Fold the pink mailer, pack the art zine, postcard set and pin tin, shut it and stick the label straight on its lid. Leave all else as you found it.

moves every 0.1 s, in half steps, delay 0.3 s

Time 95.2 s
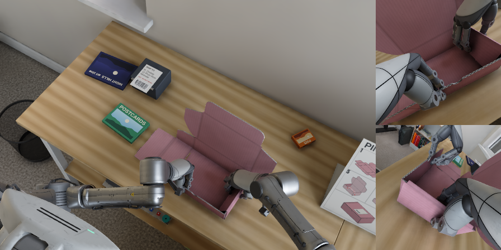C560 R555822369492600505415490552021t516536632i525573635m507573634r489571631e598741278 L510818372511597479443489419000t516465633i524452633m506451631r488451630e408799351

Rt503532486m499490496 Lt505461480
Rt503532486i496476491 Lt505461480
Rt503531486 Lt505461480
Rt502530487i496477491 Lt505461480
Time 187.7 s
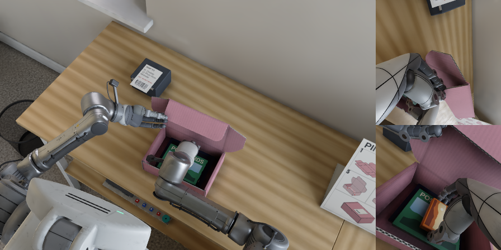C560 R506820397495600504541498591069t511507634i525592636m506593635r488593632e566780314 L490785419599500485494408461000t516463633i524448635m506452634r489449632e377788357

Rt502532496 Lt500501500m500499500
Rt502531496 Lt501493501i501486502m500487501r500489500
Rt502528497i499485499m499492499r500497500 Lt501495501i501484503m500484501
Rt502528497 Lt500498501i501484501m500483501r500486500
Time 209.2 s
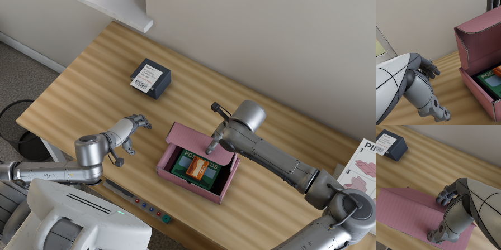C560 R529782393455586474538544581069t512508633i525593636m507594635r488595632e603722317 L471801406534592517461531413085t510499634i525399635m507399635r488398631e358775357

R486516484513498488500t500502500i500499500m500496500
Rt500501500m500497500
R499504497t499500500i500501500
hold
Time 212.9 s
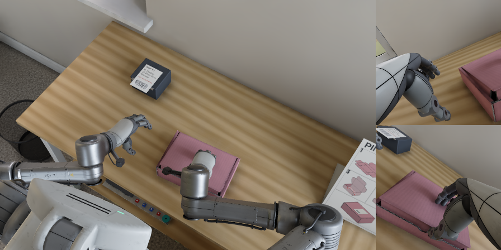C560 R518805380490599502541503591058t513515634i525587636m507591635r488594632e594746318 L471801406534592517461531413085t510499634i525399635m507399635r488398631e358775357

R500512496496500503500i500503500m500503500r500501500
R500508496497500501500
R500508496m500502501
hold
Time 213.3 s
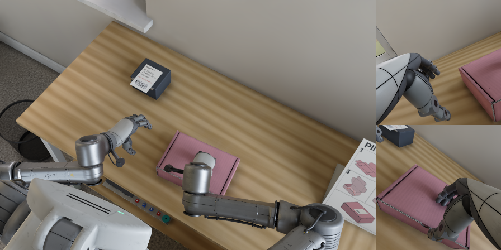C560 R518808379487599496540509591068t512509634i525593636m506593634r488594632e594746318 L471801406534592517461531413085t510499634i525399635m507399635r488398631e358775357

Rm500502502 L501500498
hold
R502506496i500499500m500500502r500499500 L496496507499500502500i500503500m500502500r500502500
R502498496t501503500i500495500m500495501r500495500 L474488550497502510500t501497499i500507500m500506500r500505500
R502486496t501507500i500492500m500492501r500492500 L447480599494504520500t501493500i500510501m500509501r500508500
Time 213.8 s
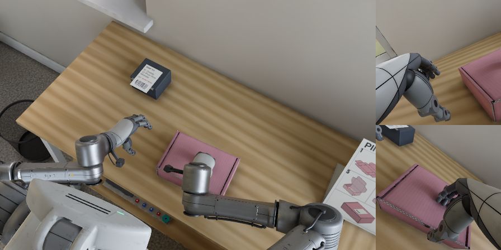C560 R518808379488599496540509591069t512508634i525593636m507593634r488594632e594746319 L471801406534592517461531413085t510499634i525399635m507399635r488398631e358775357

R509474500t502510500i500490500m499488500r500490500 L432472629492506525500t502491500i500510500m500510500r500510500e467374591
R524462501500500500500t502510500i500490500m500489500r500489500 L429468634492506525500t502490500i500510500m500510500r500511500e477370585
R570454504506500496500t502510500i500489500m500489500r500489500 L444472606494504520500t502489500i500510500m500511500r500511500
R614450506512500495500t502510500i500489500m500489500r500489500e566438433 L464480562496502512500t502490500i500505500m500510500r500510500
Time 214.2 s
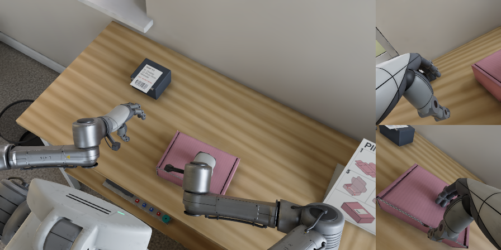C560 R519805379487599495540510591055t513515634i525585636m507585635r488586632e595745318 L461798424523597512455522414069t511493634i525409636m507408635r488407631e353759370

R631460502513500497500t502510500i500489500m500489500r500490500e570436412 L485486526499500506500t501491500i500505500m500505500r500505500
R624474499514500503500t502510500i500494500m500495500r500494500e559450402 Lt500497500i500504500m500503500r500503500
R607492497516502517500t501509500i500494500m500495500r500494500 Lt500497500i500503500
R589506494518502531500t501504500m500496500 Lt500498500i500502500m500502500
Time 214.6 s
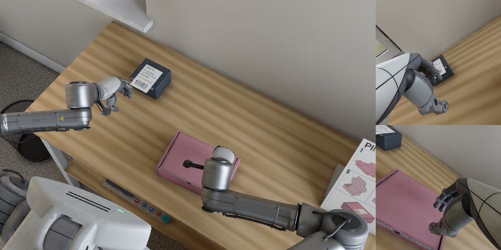C560 R539796381489599501540503591028t515527634i525571636m507571636r488572632e607733305 L452794441514599508451514414045t514480634i525418635m506420635r488419631e351744378

R574512491518500539500t500500499m500499500 Lt501488498i500506499m500504499r500501500
R558512492518500536500t500507498i499495498m500497499 Lt500499500i501500500m500501500
R532508494511502523500t500501500i500499500m500499500 Li500498500m500499500
R511502497 L498500499
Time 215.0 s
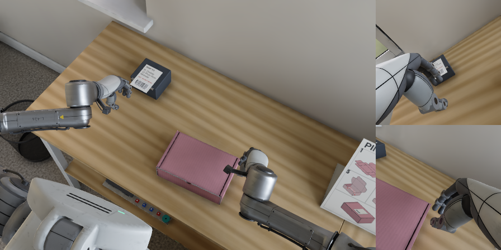C560 R558796380471595513540500591015t516534634i525566636m507566636r488567632e616729281 L452794441513599508451514414037t514475634i525423635m506422635r488420631e351744378

hold
hold
hold
hold
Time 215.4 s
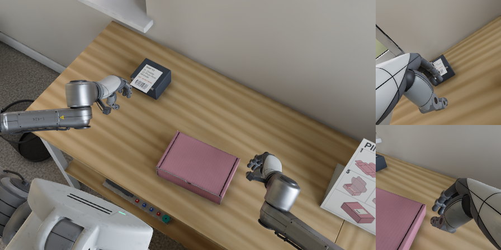C560 R562797380461591517541500591013t516536634i525565636m507565636r488566632e616729274 L452794441513599508451514414040t514477634i525421635m506421635r488421631e351744378

R499498497
R499498497
R499498497
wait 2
L502500496500502500500
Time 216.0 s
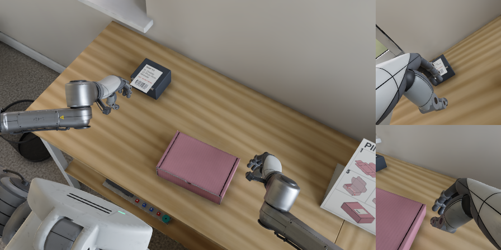C560 R562797380461591517541500591013t516536634i525565636m507565636r488566632e616729274 L452794441513599508451514414040t514477634i525421635m506421635r488421631e351744378

L506504492498508499500
L516512481495516497500
L529520470492528494500e506508501
L542526458493538487500e505514498
L549526449495544479500e504514497
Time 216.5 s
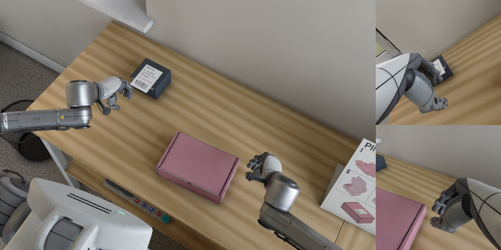C560 R562797380461591517541500591013t516536634i525565636m507565636r488566632e616729274 L454796439514599506446513417040t514477634i525421635m506421635r488421631e351743378

L555520445497548471500e505516496
L560510445501548462500e506516496
L559498454509542453500e506516496
L555486467516530443500e506518496
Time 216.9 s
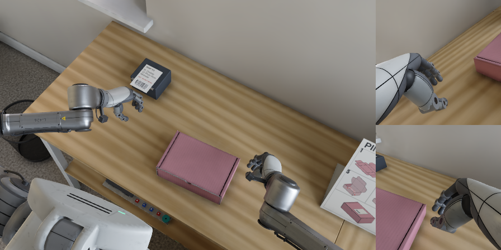C560 R562797380461591517541500591013t516536634i525565636m507565636r488566632e616729274 L467802427531595494422521441040t514477634i525421635m506421635r488421631e352747377

L545476487524514440500e507518495
R499498497 L529472508530498441500e509518496
L511474531534480448500e509518496
L490482551534462456500e508518497
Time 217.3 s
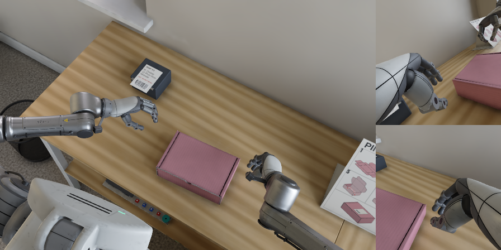C560 R562797380461591517541500591013t516536634i525565636m507565636r488566632e616729274 L478798422561579496426554459040t514477634i525421635m506421635r488421631e353751376

L469494565533450467500e509520496
L451508569530442482500e510522494
L438522565523438494500e509518496
L431530557517440502500e509516496
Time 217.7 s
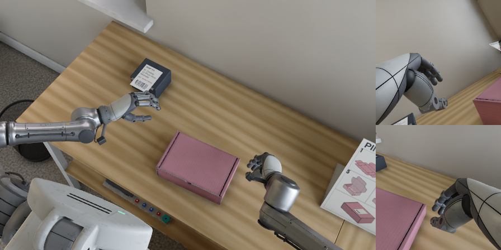C560 R562797379461591517541500591013t516536634i525565636m507565636r488566632e616729274 L477794434580553530458583464040t514477634i525421635m506421635r488421631e354754375

L432532544512446508500e508514497
L441532533508456511500e507512499
L453526521505466512500e505508498
L470514510503478508500e504504500
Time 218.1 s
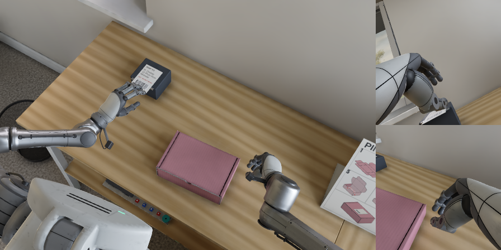C560 R562797380461591517541500591013t516536634i525565636m507565636r488566632e616729274 L463799448559546567475589461040t514477634i525421635m506421635r488421631e355757373

L487504503
L496500498
hold
hold
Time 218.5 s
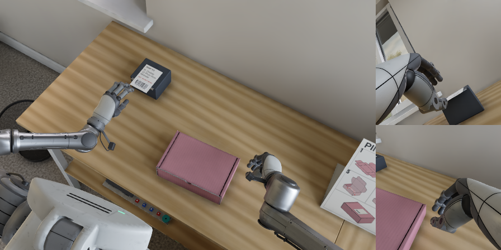C560 R562797379461591517541500591013t516536634i525565636m507565636r488566632e616729274 L455803452544547577477588459040t514477634i525421635m506421635r488421631e356758373

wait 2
L509514514t500498500i500502500m500502500r500503500
L518532527t501495500i500504500m500505500r500505500
L523536534i500504500r500505500
L523530539t501496500i500504500m500505500r500505500
L522518540t500497500i500504500m500505500r500505500
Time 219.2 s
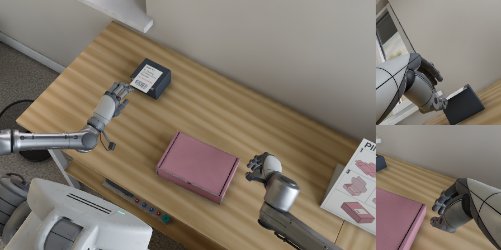C560 R562797379461591517541500591013t516536634i525565636m507565636r488566632e616729274 L456806454544547577477588459038t514476634i525422635m506422635r488423631e359761374

L523506539t500497500i500504500m500505500r500505500
L518500534t501497500i500504500m500505500r500505500
L515498528t501496500i500504500m500505500r500505500
L509498514i500504500m500505500r500505500
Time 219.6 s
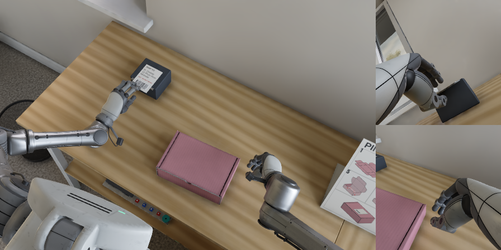C560 R562797380461591517541500591013t516536634i525565636m507565636r488566632e616729274 L461812463544547577477588459027t515471634i525428635m506429635r489429631e368765377

Lt501497500i500504500m500505500r500505500
Lt501497500i500504500m500505500r500505500
Lt501496500i500505500m500505500r500505500
Li500505500m500505500r500506500
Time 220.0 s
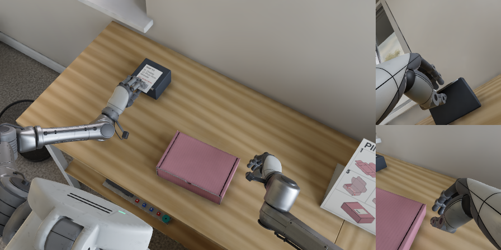C560 R562797380461591517541500591013t516536634i525565636m507565636r488566632e616729274 L464812468544547577477588459017t516467634i525433635m506435635r489436631e371766379

Lt501496500i500505500m500505500r500505500
Li500505500m500500499
Lt501496500i500505500m500499499
Lt501496501i500505500r500501499
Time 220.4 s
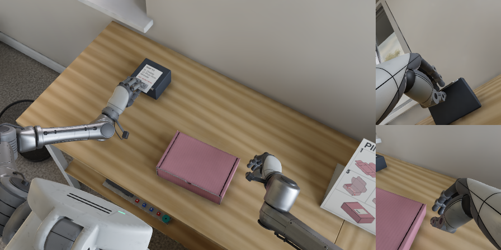C560 R562797379461591517541500591013t516536634i525565636m507565636r488566632e616729274 L464812468544547577477588459007t516463634i525439635m506441636r489442632e371766379

Li500500499
Lt501492497i499507497m500502499r500502499
Lt503475489i497516493m500507497r500503499
L500498500t505462478i495525488m499511494r500506497
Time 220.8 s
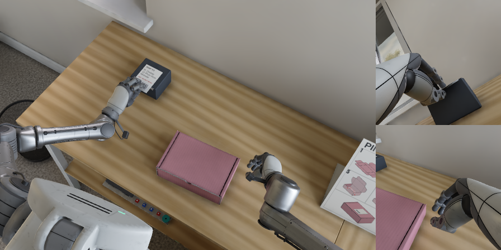C560 R562797379461591517541500591013t516536634i525565636m507565636r488566632e616729274 L464812467544547577477588459003t517460635i525442637m506440635r488444632e370766379

Lt505461477i494526486m499512494r500507497
Lt505462478i493526486
Lt504464479
Lt504464479
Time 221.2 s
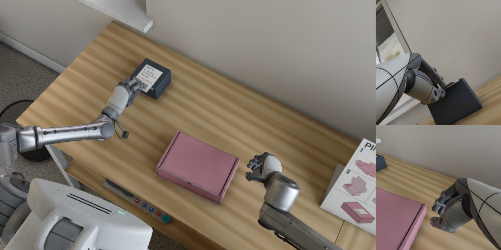C560 R562797379461591517541500591013t516536634i525565636m507565636r488566632e616729274 L464811468544546577477589460000t518455633i525443636m506442634r488444631e371766379

L499504497t504464479
Lt504464479
Lt504464479
L496496494t504464479
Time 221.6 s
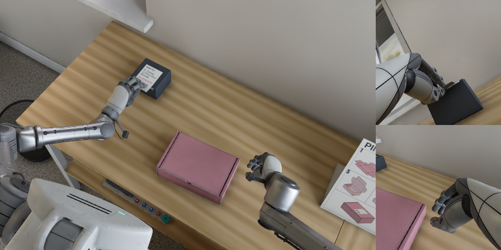C560 R562797379461591517541500591013t516536634i525565636m507565636r488566632e616729274 L464811468544546577477589460000t518455633i526444635m506443634r488444631e371766379

L494488490t504464479
L494474486t504464479
L491460482t504464479
L492444485t504464479e477464511
L494434490t503466480m499511494
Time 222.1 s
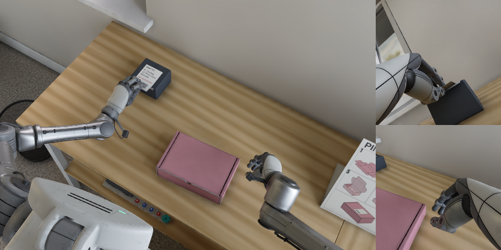C560 R563797380461591517541500591013t516536634i525565636m507565636r488566632e616729274 L464809467544547577477588460000t518455633i526444635m506443634r488445631e368764379

L494422490t503466480m499513493
L490416484t503466480
L488418476t503466480
L488430467500500500500t503466480
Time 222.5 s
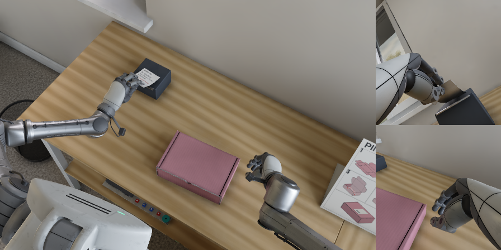C560 R562797379461591517541500591013t516536634i525565636m507565636r488566632e616729274 L462797464544547577477588459000t518454632i526444635m506442634r488450629e362755380

L500460453t503466480
L518486435500498500500t503466480
L539498415t502466481
L557500397500496500500t502466481
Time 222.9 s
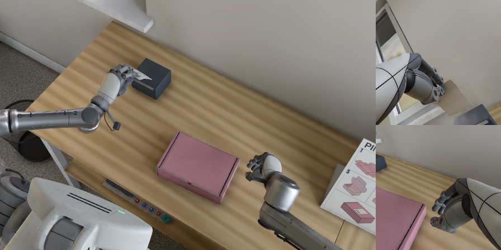C560 R562797379461591517541500591013t516536634i525565636m507565636r488566632e616729274 L460781457543547577477588459000t518454632i526444635m506442634r488450628e355746380

L575500384501496498500t502466481
L587500374501496498500t502466481e565582495
L595500371502496501500t502466481
L598500375502494501500t502466481i493525487
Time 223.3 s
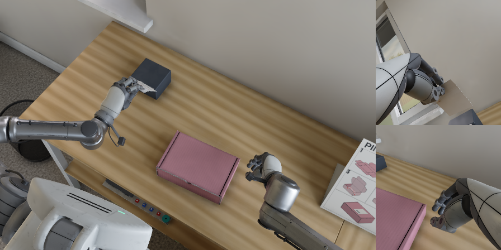C560 R562797379461591517541500591013t516536634i525565636m507565636r488566632e616729274 L472781436541547578478588458000t518454632i526444635m506442634r488450628e359755378

L600500380t502466481
L596498392500496500500t502466481
L589498409t502466481
L580500427t502466481e597550473
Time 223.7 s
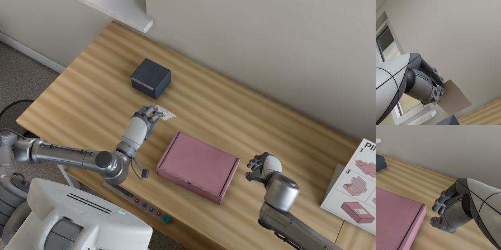C560 R562797380461591517541500591013t516536634i525565636m507565636r488566632e616729274 L490781412538547580480588458000t518454632i526445635m506442634r488451628e379777374

L569506445t501466481e582534479
L559512459t501466481e569526479
L549516469t501466481e555520481
L540516475t501466481e544514484
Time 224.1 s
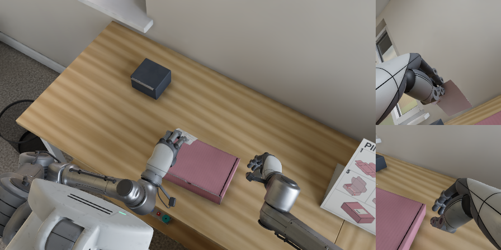C560 R563797379461591517541500591013t516536634i525565636m507565636r488566632e616729274 L509781394536547580480588457000t518454632i525445635m506442634r488451628e401789367

L521508486t501466481e524506492
L505502496t501466481e507500499
Lt501467481e501498503
Lt501467481i494525486
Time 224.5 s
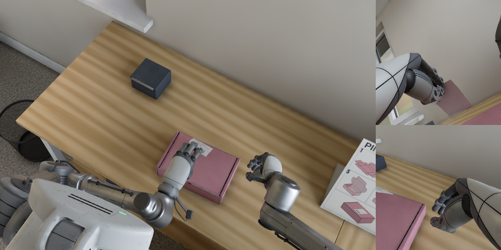C560 R563797379461591517541500591013t516536634i525565636m507565636r488566632e616729274 L519785388537547580480588457000t518454632i525445635m506442634r488451628e410793363

Lt501467481
Lt500467481m500513493
L496498500t500467481
Lt500467481
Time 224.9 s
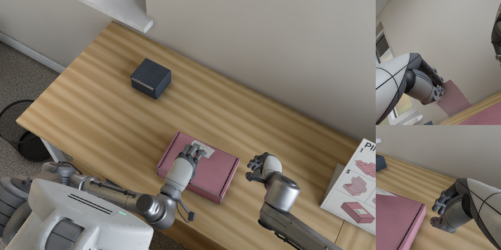C560 R562797379461591517541500591013t516536634i525565636m507565636r488566632e616729274 L520785388537547580480588457000t518454632i525445635m506442634r488451628e410793363

L496498500t500467481m499512493
Lt500467481
Lt500467482
L498498499t500467482
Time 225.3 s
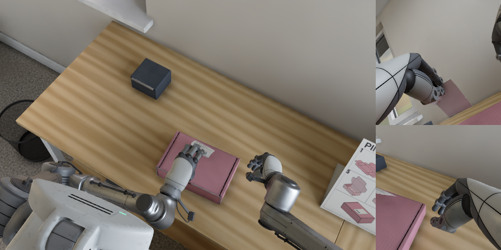C560 R563797379461591517541500591013t516536634i525565636m507565636r488566632e616729274 L519785388537547580480588457000t518454632i524445635m507443634r488451628e410792364

L498508499498498495500t500467482
L500524500497494489500t499467482
L498532499497492489500t499467482
L498530499496496494500t499467482
R496498500500498500500 L496526498t499467482
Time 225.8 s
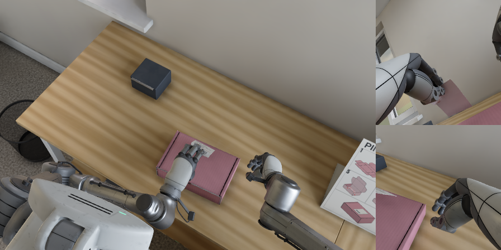C560 R563797379461591517541500591013t516536634i525565636m507565636r488566632e616729274 L519786388537547580483588456000t518454632i524445635m508443634r488451628e410794361

R490498502501496498500 L495522497t499467482
R470500510498490495500 L493522492t499467482
R439504523498480490500e490502563 L491524482t499467482
R405508537498468486500 L489524478t499467482
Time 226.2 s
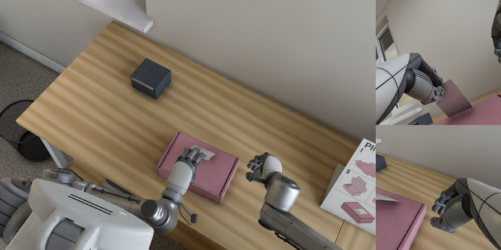C560 R562797380461591517540500591013t516536634i525565636m507565636r488566632e616729274 L519793388537547580487588454000t518454632i524445635m508443634r488451628e410795358

R382510545497462480500 L488526480501500498500t499467482
R380512546496462478500 L489528483t499467482e497506489
R391512541498466479500 L490528484t499468482e500504491
R413516530500476482500 L493528487502500501500t499468482
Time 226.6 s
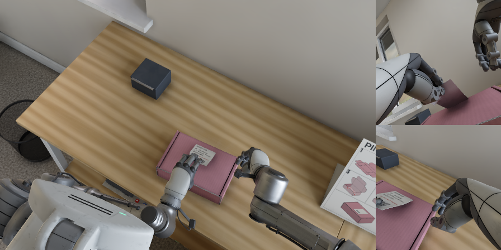C560 R548799385467594509523499597013t516536634i525565636m507565636r488566632e612732293 L518798384537547580487588454000t518454632i524445635m508443634r488451628e408797354

R442520517501486485500 L495532488t499468482
R464522509504494488500 L497526489t498468482
R475524505503498490500 L496518495500500500500t498468482m498513493r501502499
R482518504 Lt498468482r501505498
